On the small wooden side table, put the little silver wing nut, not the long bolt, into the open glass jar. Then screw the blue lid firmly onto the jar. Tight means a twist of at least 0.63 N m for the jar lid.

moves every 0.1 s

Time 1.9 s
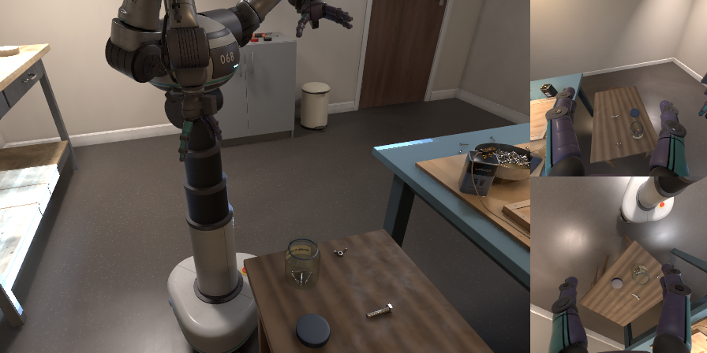C532 R465570395500600500548500588084t500450596i508549597m492549597e453482426 L524525432516532407402518489083t500550596i508451597m492451597e520502527

hold
R500501500 L500501500
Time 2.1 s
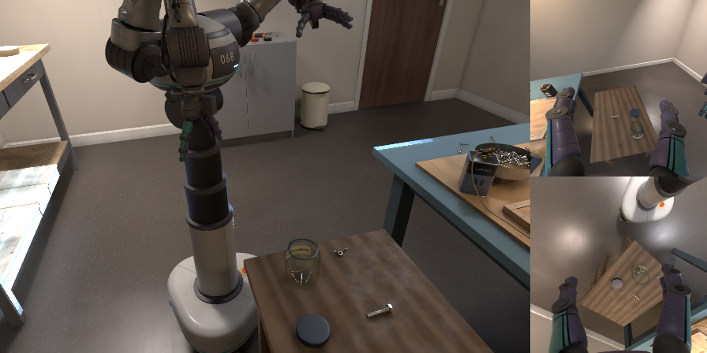C532 R465570395500600500548500588084t500450596i508549597m492549597e453482426 L524525432516532407402518489083t500550596i508451597m492451597e520502527

R500505500e500505500 L500504500e500505500
R500509500e500510501 L500509500e499510500
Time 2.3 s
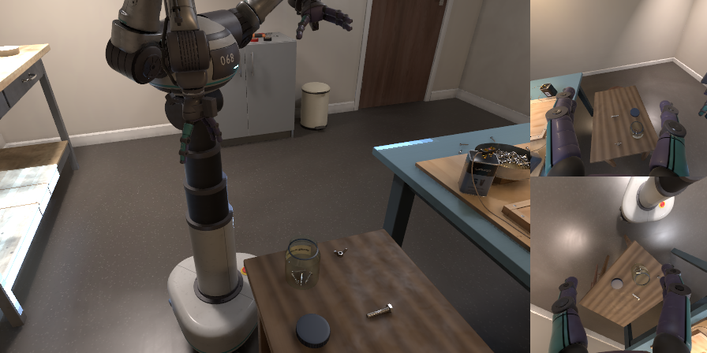C532 R465571395500600500548500588084t500450596i508549597m492549597e453483425 L525527432516532407402518489083t500550596i508451597m492451597e521503527

R500513500e499515501 L500514500e499514500
R500518500e500518501 L499518500e500518500
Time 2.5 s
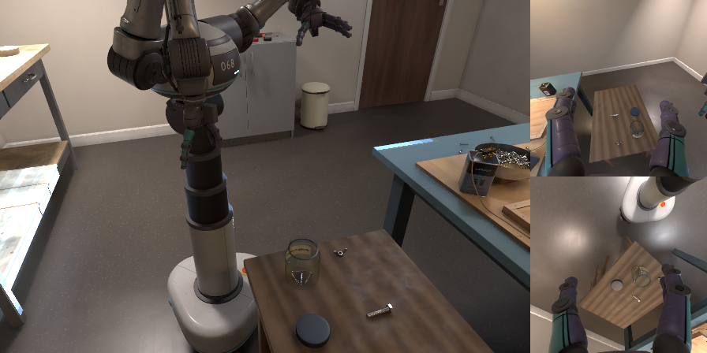C532 R465574395500600500548500588084t500450596i508549597m492549597e453486426 L525529432516532407402518489083t500550596i508451597m492451597e521506527

R500522500e501521498 L499522500e501522500
R499526500e502522495 L500525500e504525500
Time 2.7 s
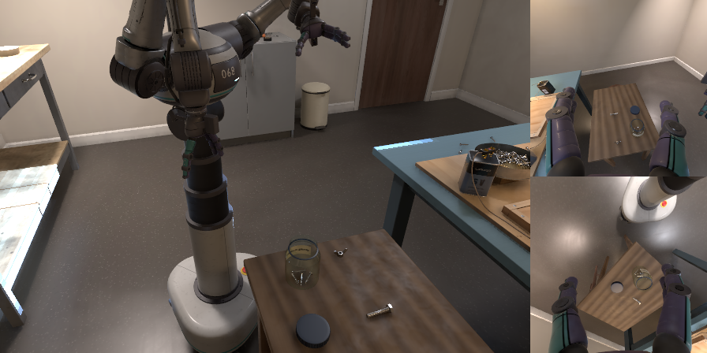C532 R465580395500600500548500588084t500450596i508549597m492549597e454490425 L524536432516532407402518489083t500550596i508451597m492451597e521511527

R499525500e501521495 L500525500e503525500
R500521500e500521499 L500522500e501522500
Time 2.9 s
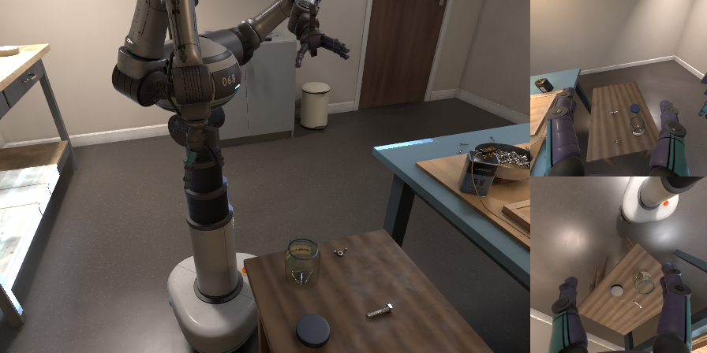C532 R465585395500600500548500588084t500450596i508549597m492549597e454495424 L525541432516532407402518489083t500550596i508451597m492451597e522516527

R500519500e500520501 L500520500e500520500
R500520500e500520500 L500520500e500520500
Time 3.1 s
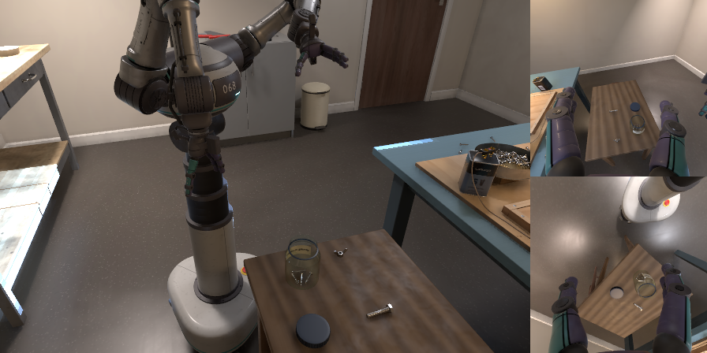C532 R465589395500600500548500588084t500450596i508549597m492549597e454500424 L525544432516532407402518489083t500550596i508451597m492451597e522521527

R500519500e499520501 L500519500e499519500
R500520500e500520501 L499520500e499520500
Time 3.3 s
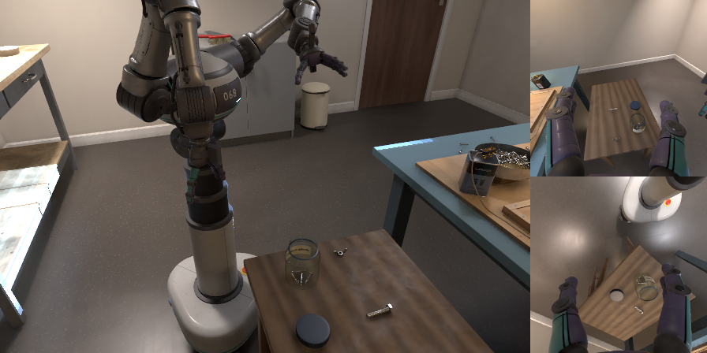C532 R465593395500600500548500588084t500450596i508549597m492549597e454504424 L525549432516532407402518489083t500550596i508451597m492451597e522525527

R500521500e500521500 L499521501e501521500
R500520500e500521500 L500520500e500521500
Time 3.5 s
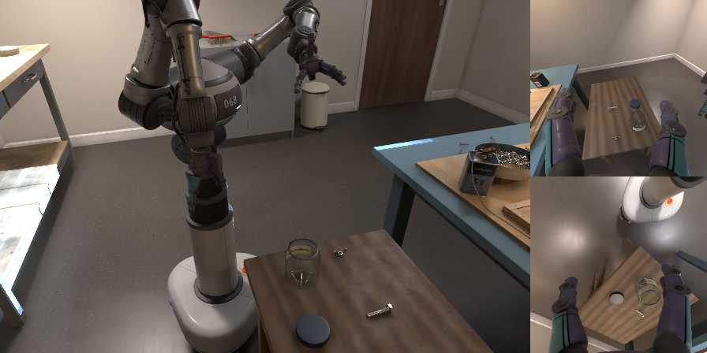C532 R465598395500600500548500588084t500450596i508549597m492549597e454509424 L524554432516532407402518489083t500550596i508451597m492451597e522530527

R500521500e500521500 L500520500e500521500
R500520500e500521501 L500520500e499520500
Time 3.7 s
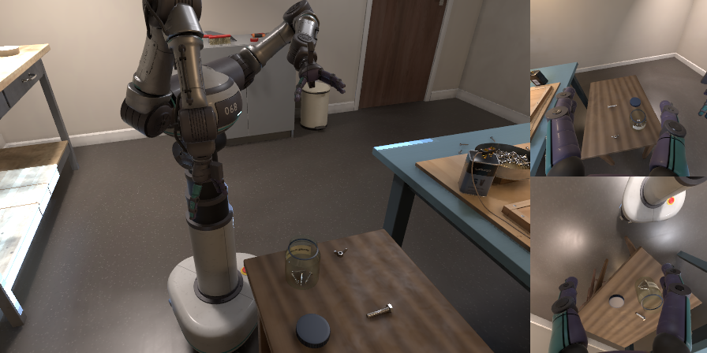C532 R465602395500600500548500588084t500450596i508549597m492549597e454513424 L524558432516532407402518489083t500550596i508451597m492451597e522534527

R500520501e500521501 L500521500e500521500
R499521500e500520500 L500521500e501521500
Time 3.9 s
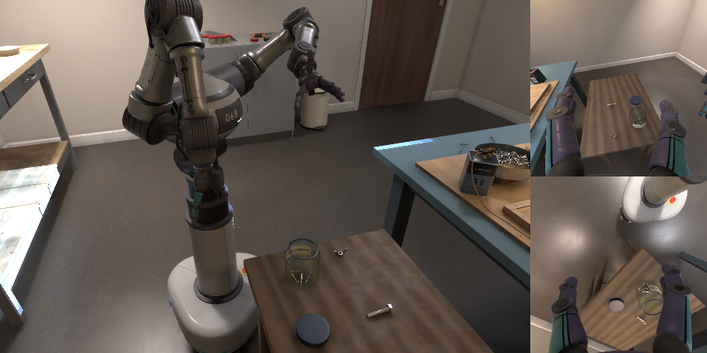C532 R465608395500600500548500588084t500450596i508549597m492549597e454518424 L524564432516532407402518489083t500550596i508451597m492451597e522539527

R499520500e500520500 L500519500e500520500
R500519500e499520500 L500519500e500520500
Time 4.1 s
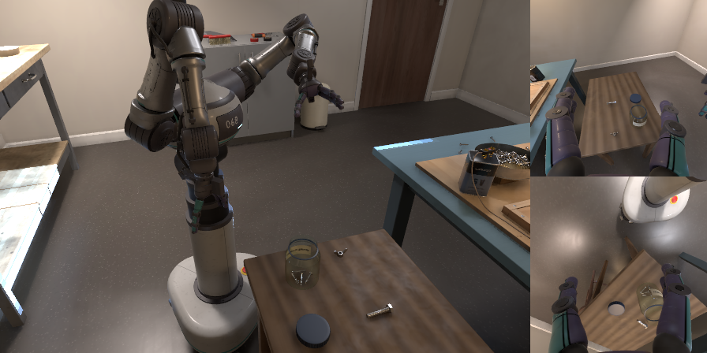C532 R465612395500600500548500588084t500450596i508549597m492549597e454522424 L525568432516532407402518489083t500550596i508451597m492451597e522543527

R500519500e499520500 L499520500e500520500
R500520500e500520501 L500520500e499519500
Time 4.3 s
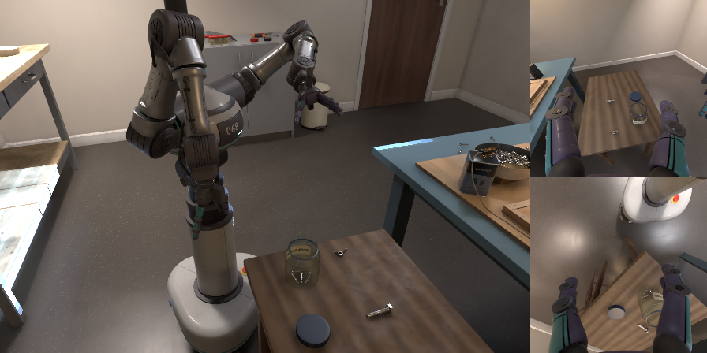C532 R465616395500600500548500588084t500450596i508549597m492549597e454527424 L524571432516532407402518489083t500550596i508451597m492451597e522548527

R500520500e500521501 L500520500e499520500
R500521500e500521500 L500521500e500521500
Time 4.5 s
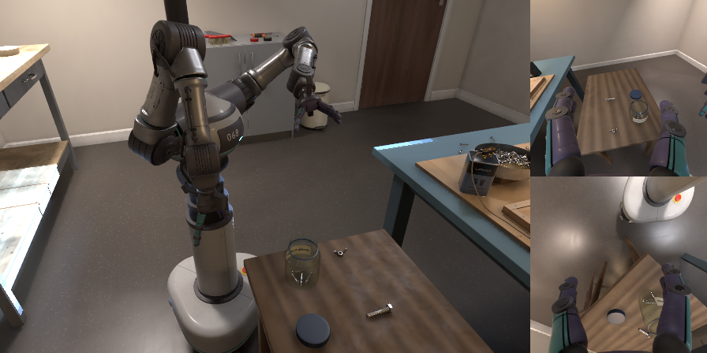C532 R465620395500600500548500588084t500450596i508549597m492549597e454531424 L525576432516532407402518489083t500550596i508451597m492451597e521552527

R500521500e500521500 L499520500e500521500
R500521500e500521500 L499520500e500521500
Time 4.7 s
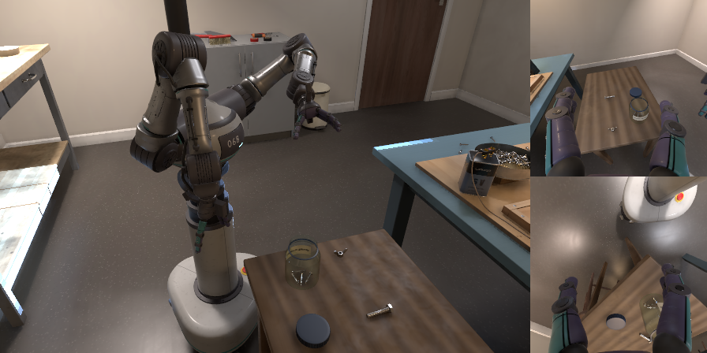C532 R465626395500600500548500588084t500450596i508549597m492549597e454536424 L524582432516532407402518489083t500550596i508451597m492451597e522557527

R500519500e499520502 L500519501e499519501
R500515500e498519506 L500516500e496516501
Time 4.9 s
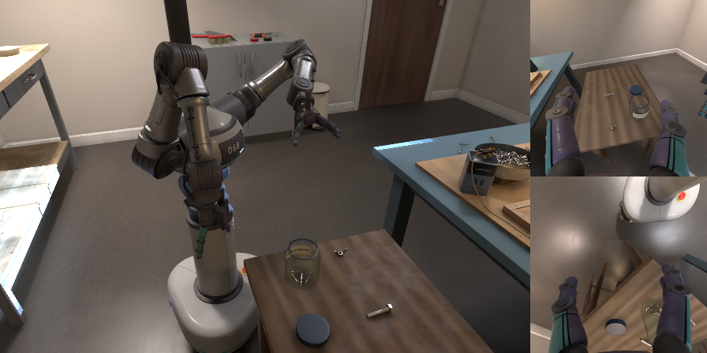C532 R465630395500600500548500588084t500450596i508549597m492549597e454541424 L525586432516532407402518489083t500550596i508451597m492451597e521561527

R500510500e498514506 L500511500e497511500
R499506500e499507502 L500506500e499506500
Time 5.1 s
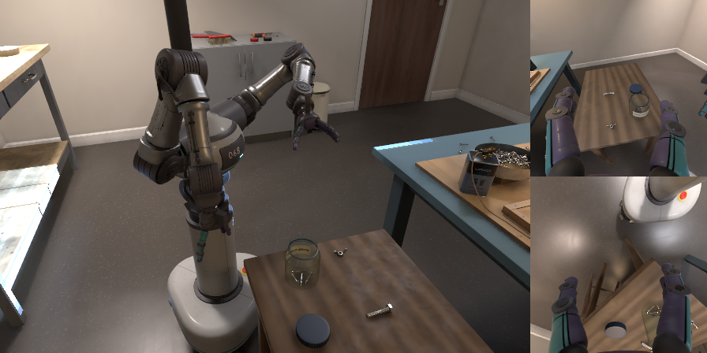C532 R465632395500600500548500588084t500450596i508549597m492549597e453544426 L524588432516532407402518489083t500550596i508451597m492451597e520564527

R500502500
hold
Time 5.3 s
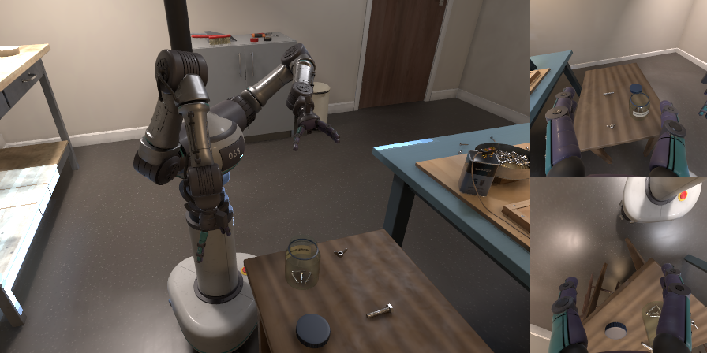C532 R465632395500600500548500588084t500450596i508549597m492549597e453544426 L524588432516532407402518489083t500550596i508451597m492451597e520564527

hold
hold
R513495503500512500500t500503500i500497500m500497500
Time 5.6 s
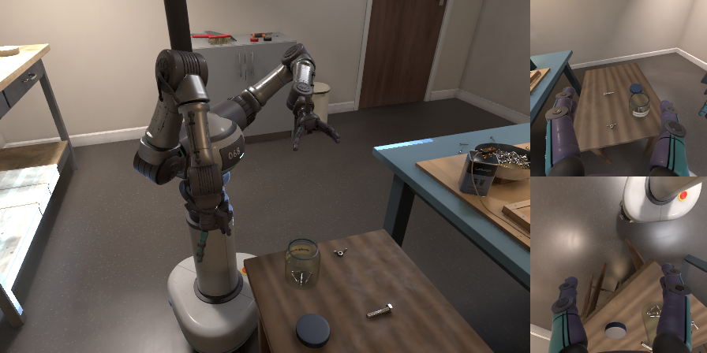C532 R465632395500600500548500588084t500450596i508549597m492549597e453544426 L525588432516532407402518489083t500550596i508451597m492451597e520564527

R527488506500525500500t500506500i500494500m500494500
R533486507500530500500t500509500i500491500m500491500e512506521
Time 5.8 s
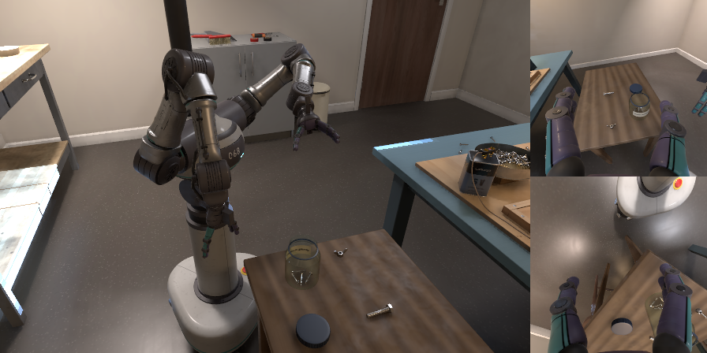C532 R471629396500600500563500577082t500453596i508546597m492546597e457546431 L525588432516532407402518489083t500550596i508451597m492451597e520564527

R532487507500530499500t500511500i500490500m500490500e505503511
R532487507500529499500t500510500i500489500m500489500e504503507
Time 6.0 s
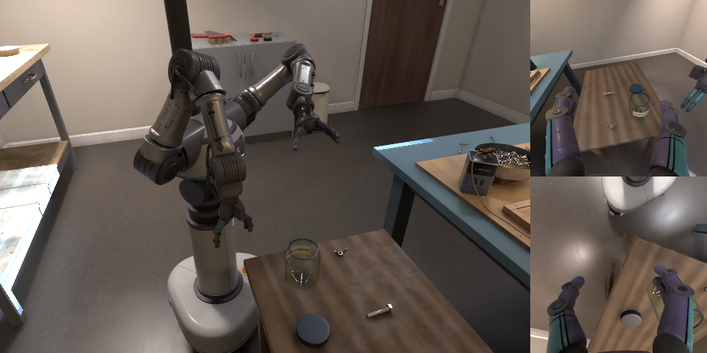C532 R476627397500600500575500566073t500457596i508541597m492541597e458547434 L525588432516532407402518489083t500550596i508451597m492451597e520564527

R532487507500529500500t500508500i500489500m500489500e506503505
R532487507501530500500t500506500i500489500m500489500e506504503
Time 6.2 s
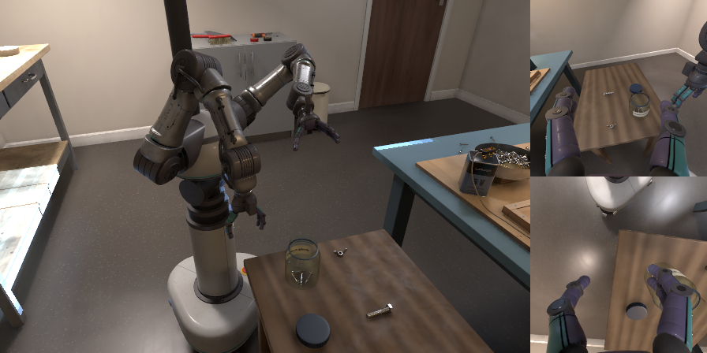C532 R485624399500600500590500543058t500465596i508534597m492534597e459547435 L525588432516532407402518489083t500550596i508451597m492451597e520564527

R532487506501531499500t500505500i500496500m500496500e506504500
R533488506500530499500t500505500i500496500m500496500e507504498
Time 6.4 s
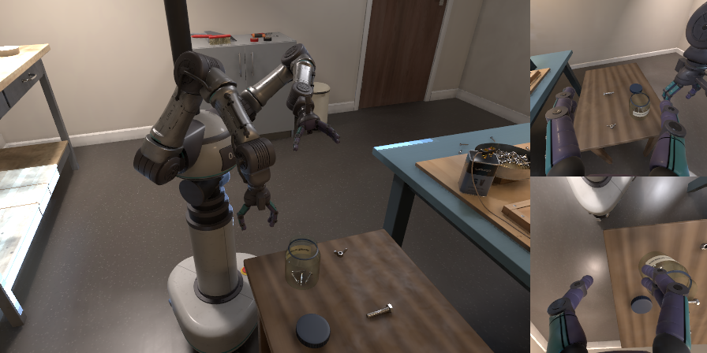C532 R490622400500600500596500527051t500467597i508529597m492529597e461548436 L525588432516532407402518489083t500550596i508451597m492451597e520564527

R533489507500530499500t500506500i500497500m500497500e508505496
R532490507501530499500i500491499m500491499e509506494
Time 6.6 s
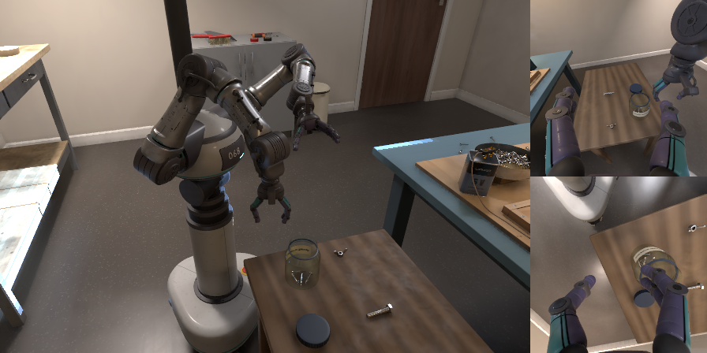C532 R499618402501600500600499499046t500471597i508527597m492527597e463549435 L525588432516532407402518489083t500550596i508451597m492451597e520564527

R532492507501530499500t500497500i500499500m500499500e511507492
R533496507501530499500t500499500i500500499m500500499e513509491
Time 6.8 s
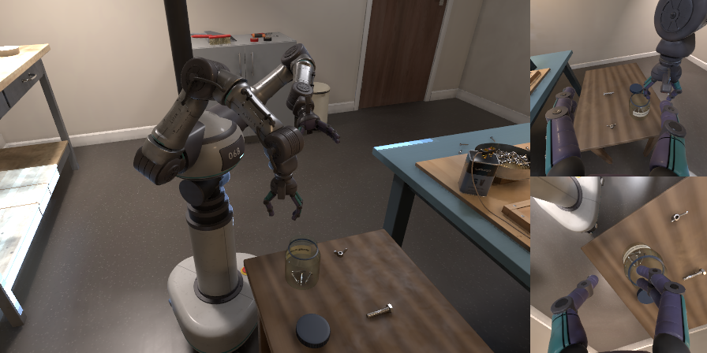C532 R507617403501600500597499477040t500472597i508523597m492523597e465551433 L524588432516532407402518489083t500550596i508451597m492451597e520564527

R533500507501530499500t500503499i500500499m500500499e515512490
R533505507501530499500t500504499i500501500m500501500e517515488
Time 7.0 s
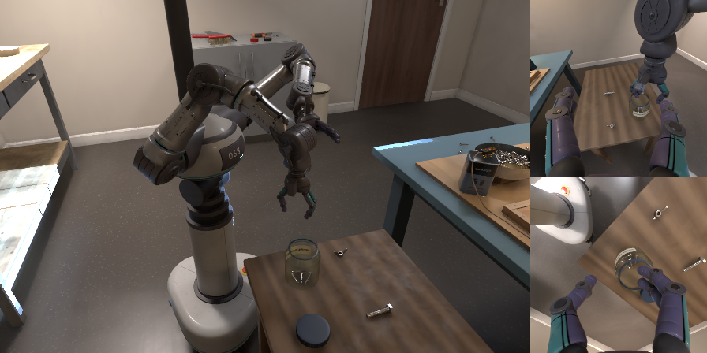C532 R514616405502600501590499456042t500471596i508524596m492524596e468554431 L525588432516532407402518489083t500550596i508451597m492451597e520564527

R533511507501530499500e519518487
R532520506501530499500e521523487
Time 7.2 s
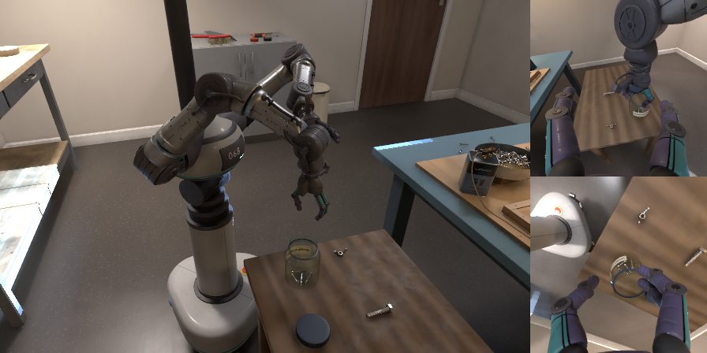C532 R521619406503600501578499437040t500474596i508525597m492525597e472557428 L525588432516532407402518489083t500550596i508451597m492451597e520564527

R532527506501529499500e523529488
R531535507501528499500e523534487
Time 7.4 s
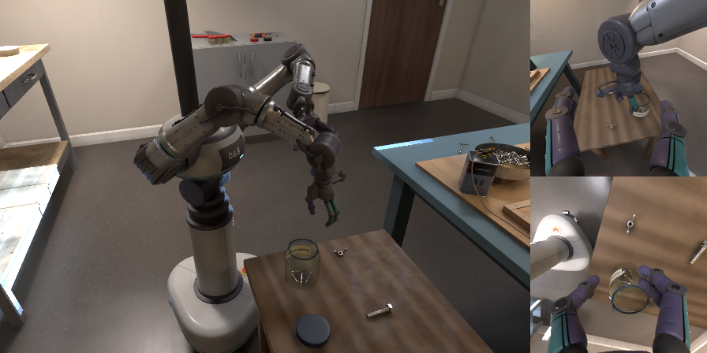C532 R528625408503600501562499422040t500474596i508525597m492525597e477564426 L525588432516532407402518489083t500550596i508451597m492451597e520564527

R528540506501526499500e522538487
R525543505501523499500e520543488
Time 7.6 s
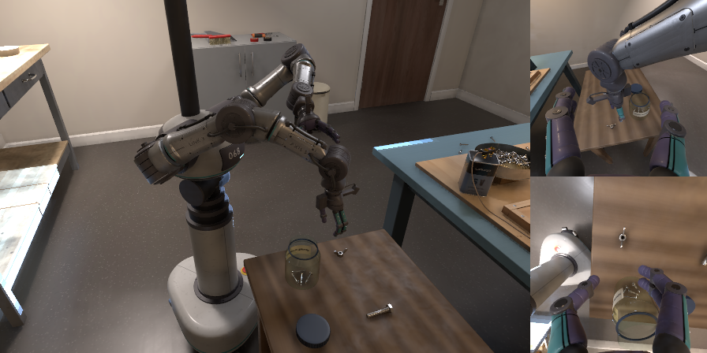C532 R533631409504600501550499413040t500474596i508525597m492525597e482572423 L525588432516532407402518489083t500550596i508451597m492451597e520564527

R522542505501520499500e517545492
R513526503501513499500
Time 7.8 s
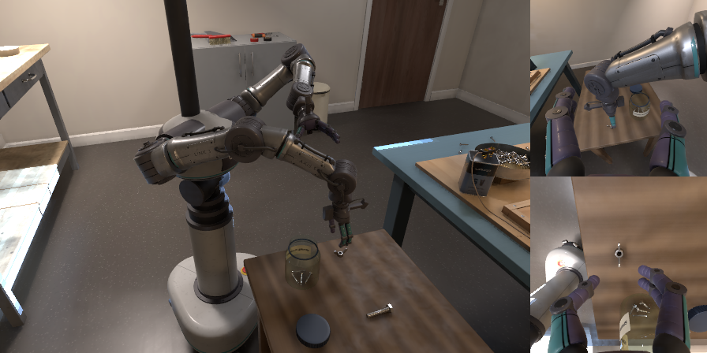C532 R538641410504600501535500406040t500474596i508525597m492525597e486582421 L525588432516532407402518489083t500550596i508451597m492451597e520564527

R504508501
hold
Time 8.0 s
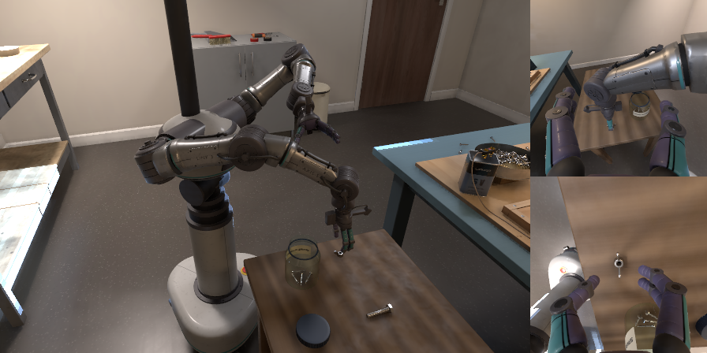C532 R541645410505600502527500404040t500474596i508525597m492525597e487585421 L525588432516532407402518489083t500550596i508451597m492451597e520564527

hold
R500500500
hold
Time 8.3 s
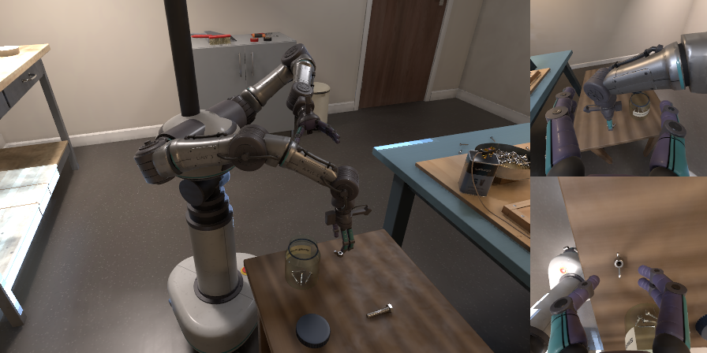C532 R541645410505600502528500404040t500474596i508525597m492525597e487585421 L525588432516532407402518489083t500550596i508451597m492451597e520564527

R500504500t500503500i500496500m500496500
R501512500t500505500i500495500m500495500
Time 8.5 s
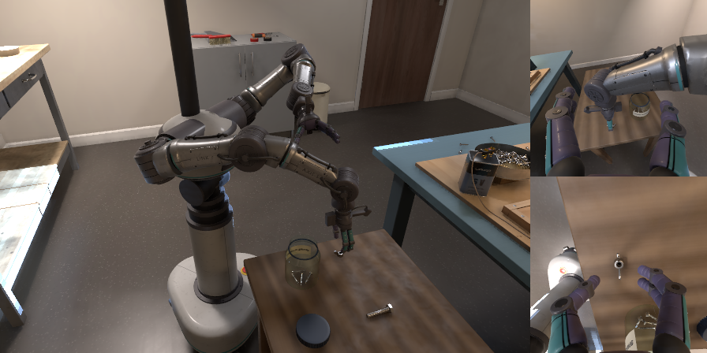C532 R541646410505600502528500404038t500475596i508524597m492524597e487585421 L525588432516532407402518489083t500550596i508451597m492451597e520564527

R501517500i500495500m500495500
R501517500t500505500i500495500m500495500
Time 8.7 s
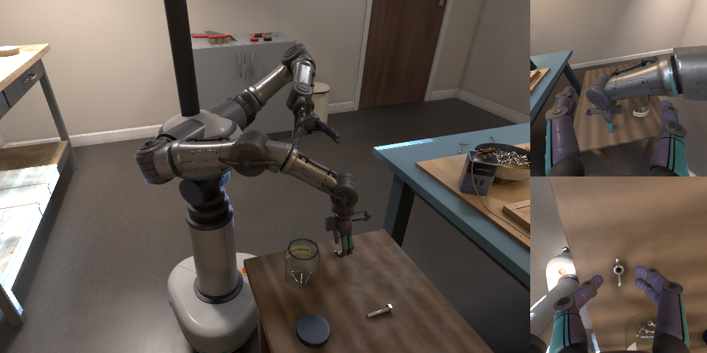C532 R541650410505600502528500404032t500478596i508521597m492521597e487588420 L525588432516532407402518489083t500550596i508451597m492451597e520564527

R501514500t500505500i500495500m500495500
R501511500i500495500m500495500
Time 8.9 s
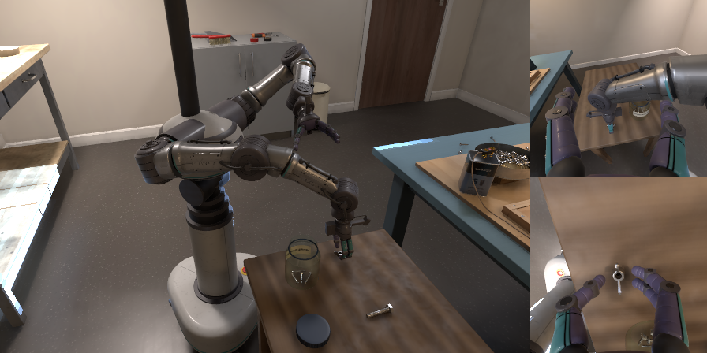C532 R541653410505600502528500404026t500481596i508518597m492518597e488591420 L525588432516532407402518489083t500550596i508451597m492451597e520564527

R500508501t500504500i500495500m500495500
Rt500504500i500495500m500495500
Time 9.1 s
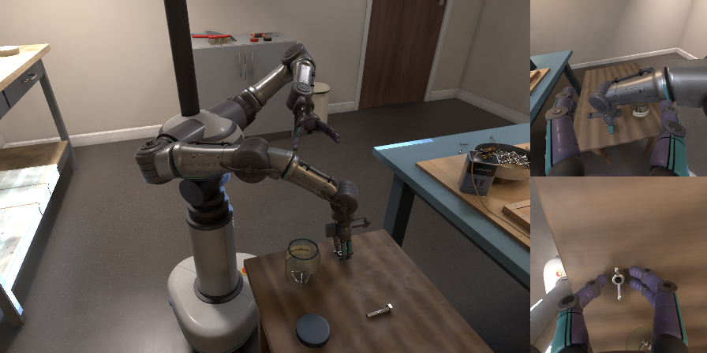C532 R541654410505600501528500404022t500483596i508516597m492517597e488592420 L524588432516532407402518489083t500550596i508451597m492451597e520564527

Rt500504500i500495500m500495500
Rt500504500i500495500
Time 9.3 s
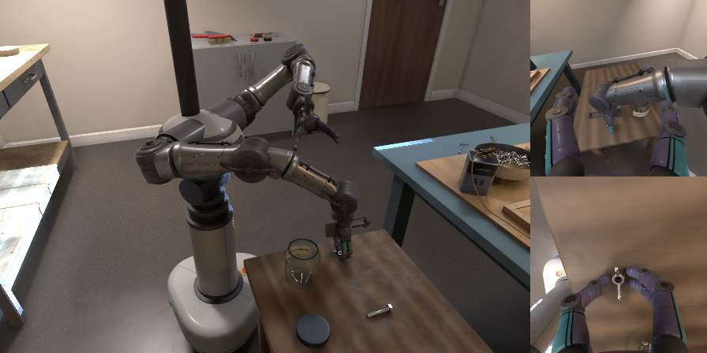C532 R541654410505600501528500404017t500486596i508513597m492516597e488592420 L525588432516532407402518489083t500550596i508451597m492451597e521564527

Rt500504500i500495500m500495500
Rt500504500i500495500m500495500
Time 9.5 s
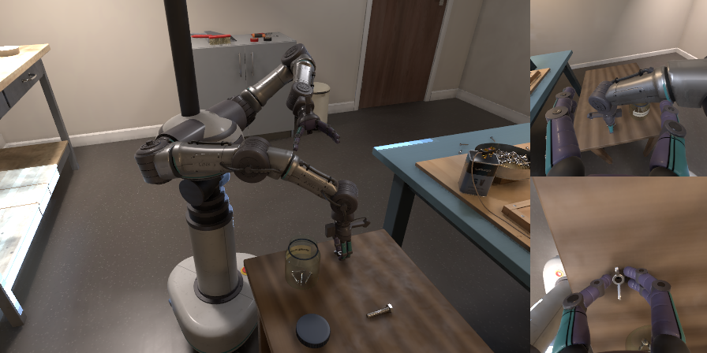C532 R541654410505600501528500404013t500488596i508510597m492514597e488592420 L524588432516532407402518489083t500550596i508451597m492451597e521564527

Rt500504500i500495500m500495500
Rt500504500i500495500m500495500
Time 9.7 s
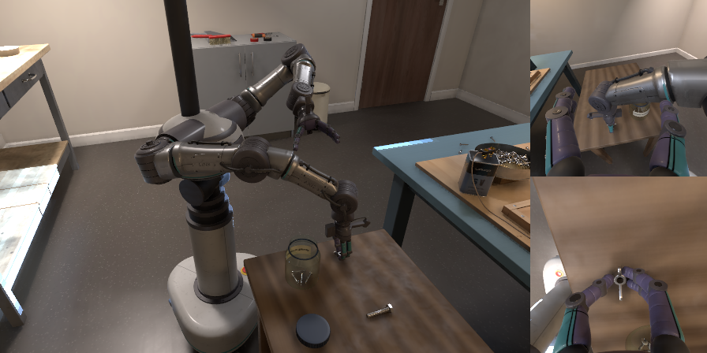C532 R541654410505600501528500404010t500490596i508508597m492513597e488592420 L525588432516532407402518489083t500550596i508451597m492451597e520564527

Rt500504500i500494500m500495500
Rt500499500i500499499m500495500
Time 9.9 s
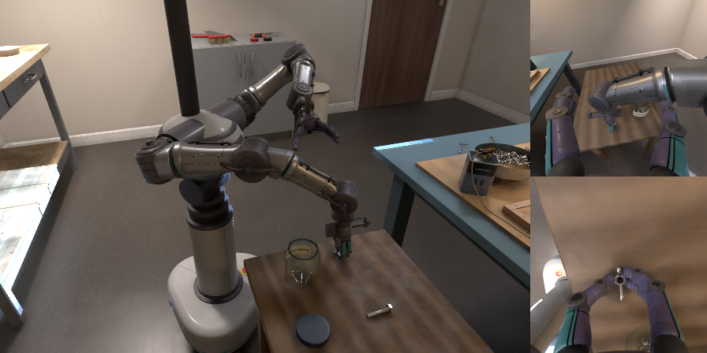C532 R541654410505600501528500404008t500491596i508507598m492512597e488592420 L524588432516532407402518489083t500550596i508451597m492451597e520564527

Rm500494500
Rt500505498i500495498m500497499
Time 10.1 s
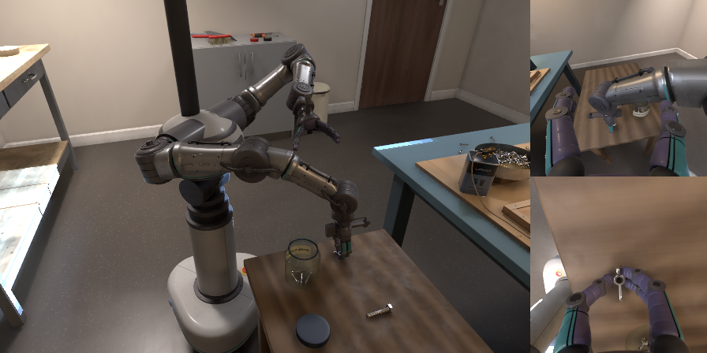C532 R541654410505600501528500404009t500489596i508507597m492511597e488592420 L524588432516532407402518489083t500550596i508451597m492451597e520564527

Rt500510496i500492497m500495498
R498491499500501501500t500514494i500490496m500493497
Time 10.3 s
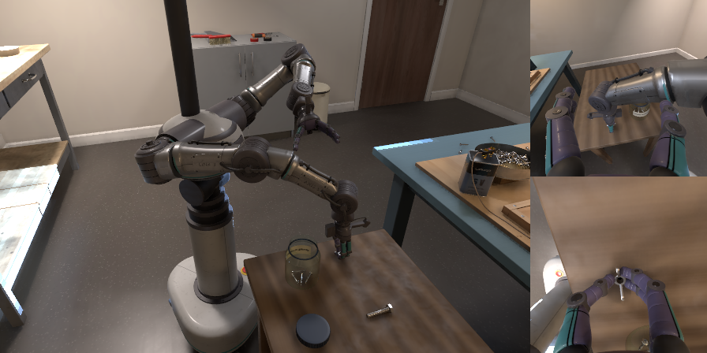C532 R541654410505600501527500404006t500492596i508506597m492510597e488592420 L525588432516532407402518489083t500550596i508451597m492451597e520564527

R495472497500503501500i500490496m500492497
R492457495500506501500t500511495m500492497
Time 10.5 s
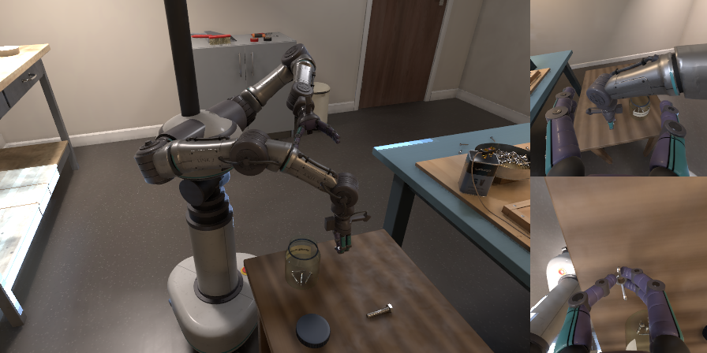C532 R540647410504600501525500403005t500493595i508507597m492510597e487587420 L525588432516532407402518489083t500550596i508451597m492451597e520564527

R489453492500508501500i500489496
R484455489500510501500t500510495i500489495
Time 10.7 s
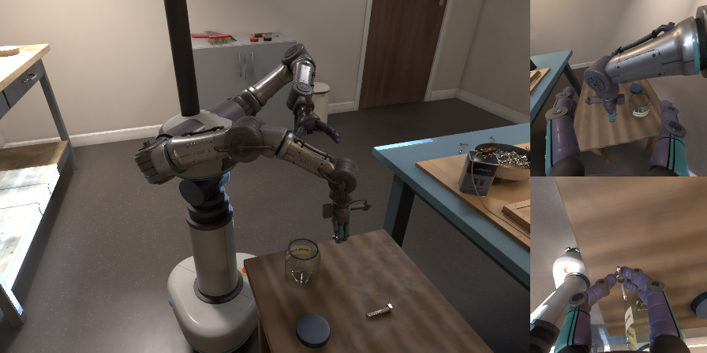C532 R537636407504600501518500402005t500493595i508506597m492510597e485579421 L525588432516532407402518489083t500550596i508451597m492451597e520564527

R480459487501512502500
R475465483500513502500
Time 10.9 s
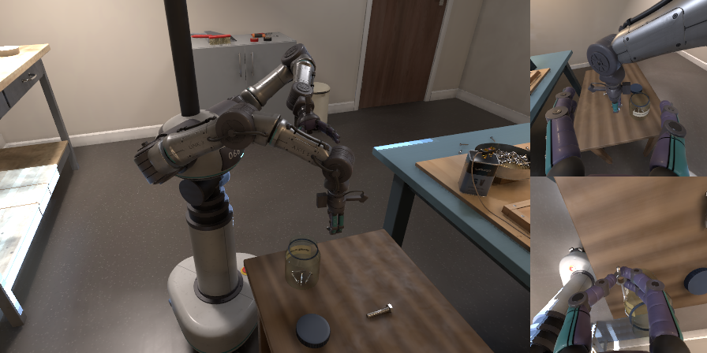C532 R533628404502600501509501400005t500493595i508506597m492510597e482571420 L525588432516532407402518489083t500550596i508451597m492451597e520564527

R469474478500514502500
R464485475500513502500
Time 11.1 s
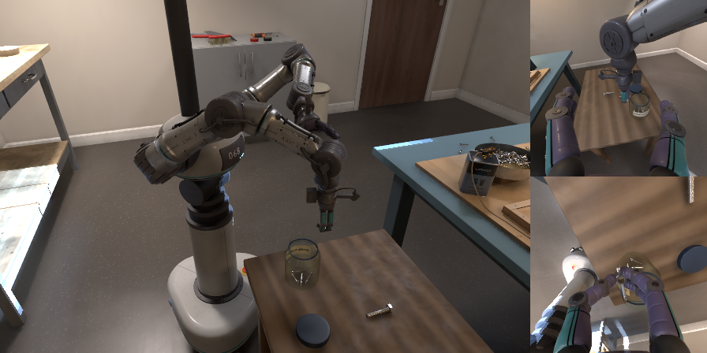C532 R525623399501600501498501400005t500493595i508506597m492510597e477565419 L525588432516532407402518489083t500550596i508451597m492451597e520564527

R463497474500512502500
R471503480500509502500
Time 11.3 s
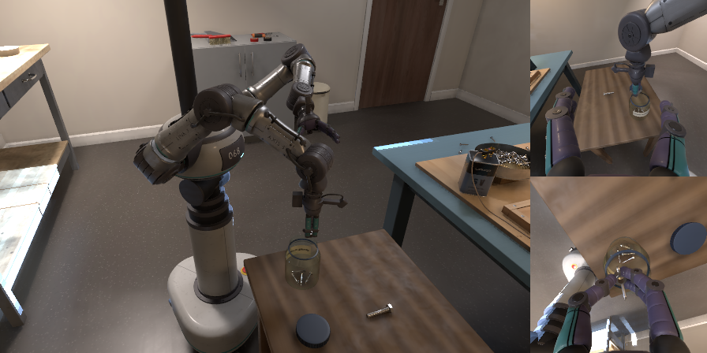C532 R518623394500600501490501401005t500493595i508506597m492510597e473560418 L524588432516532407402518489083t500550596i508451597m492451597e520564527

R486502490
hold
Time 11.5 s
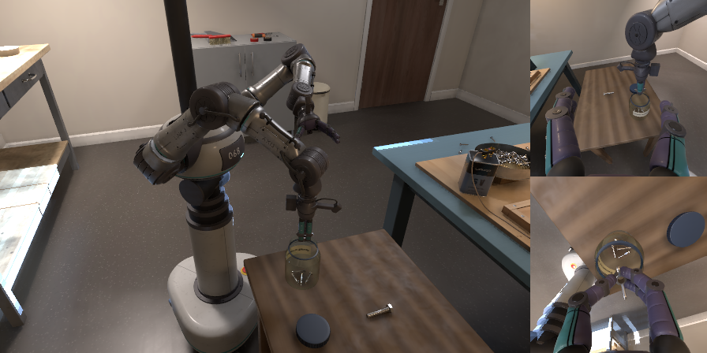C532 R516624392499600501488501401005t500493595i508506597m492510597e471558417 L525588432516532407402518489083t500550596i508451597m492451597e520564527

hold
hold
R499506501
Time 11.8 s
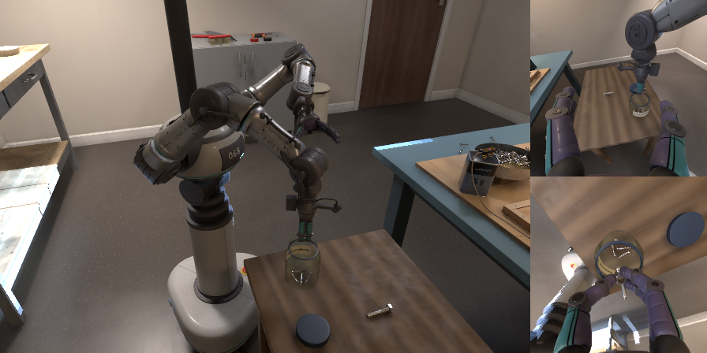C532 R516624392499600501488500401005t500493595i508506597m492510597e471559417 L525588432516532407402518489083t500550596i508451597m492451597e520564527

R499513501
R500514500
